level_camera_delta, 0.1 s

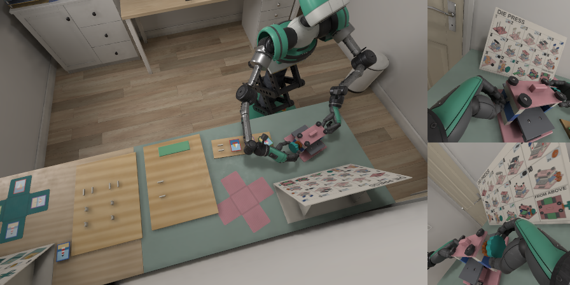R 362 943 416, 83 25 50, 52 0 -86, 48, tips 13 14 124, 23 77 125, 5 78 125, -10 43 56, -22 42 51. L 534 960 522, -69 58 -44, -54 -1 84, 0, tips 14 -42 124, 23 -48 125, 6 -52 125, -10 -41 60, -21 -40 55. Base. Camera 1021, -3 90 43, 100 4 0

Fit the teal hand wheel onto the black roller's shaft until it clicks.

R511501506500499500486t507547483i498474493m500476492r500500500l501499501 L485498500500502500500t500496498i501498501m500501500r500500500l500500500 B500500500
